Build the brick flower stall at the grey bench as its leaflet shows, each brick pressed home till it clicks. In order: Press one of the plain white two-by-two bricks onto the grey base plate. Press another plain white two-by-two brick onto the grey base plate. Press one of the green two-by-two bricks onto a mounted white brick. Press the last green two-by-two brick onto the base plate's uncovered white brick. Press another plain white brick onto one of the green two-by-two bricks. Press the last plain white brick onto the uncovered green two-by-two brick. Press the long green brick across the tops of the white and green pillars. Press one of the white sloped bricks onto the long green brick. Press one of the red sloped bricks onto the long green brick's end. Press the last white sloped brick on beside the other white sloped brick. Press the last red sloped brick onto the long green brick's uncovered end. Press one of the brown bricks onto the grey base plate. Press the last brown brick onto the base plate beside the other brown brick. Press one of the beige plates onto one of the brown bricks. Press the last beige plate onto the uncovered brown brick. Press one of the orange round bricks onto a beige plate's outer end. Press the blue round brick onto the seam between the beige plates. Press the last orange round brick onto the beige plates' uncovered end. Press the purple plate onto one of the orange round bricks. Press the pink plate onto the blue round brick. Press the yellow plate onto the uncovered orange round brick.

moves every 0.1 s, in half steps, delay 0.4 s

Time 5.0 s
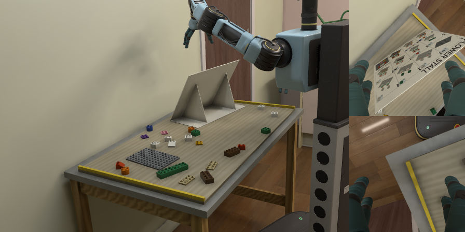C519 R645651764500600500421500439112t519434631i519566631m481566631r481434631e720583751 L523579753503594533598491517112t519566631i519434631m481434631r481566631e533545660

hold
hold
hold
hold
hold
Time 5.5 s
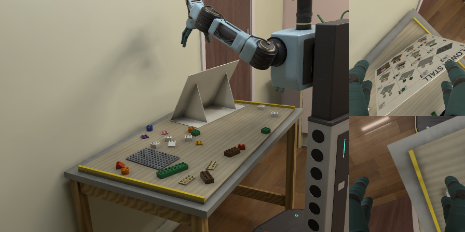C519 R644650768500600500421500439112t519434631i519566631m481566631r481434631e718583756 L521578757503594533598491517112t519566631i519434631m481434631r481566631e531544665

hold
hold
hold
hold
hold
